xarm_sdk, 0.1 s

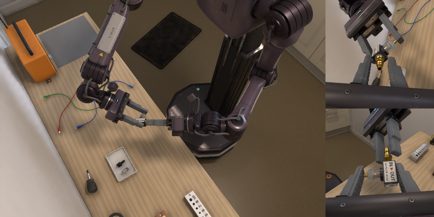R 522 125 174, -56 72 -40, 69 68 25, 54. L 505 163 183, 73 -64 -25, -47 -20 -86, 28. Camera 709 526 1088, -26 -38 -89, -83 56 1
right.set_servo_cartesian([522.2, 124.9, 174.2, 147.6, -61.6, 163.8])
right.set_gripper_position(419)
left.set_servo_cartesian([505.4, 162.7, 183.4, -106.0, -26.4, -124.3])
left.set_gripper_position(220)

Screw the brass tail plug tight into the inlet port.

right.set_servo_cartesian([522.4, 124.7, 174.3, 147.6, -61.6, 163.8])
right.set_gripper_position(345)
left.set_servo_cartesian([505.6, 163.4, 183.1, -105.9, -26.2, -124.3])
left.set_gripper_position(4)
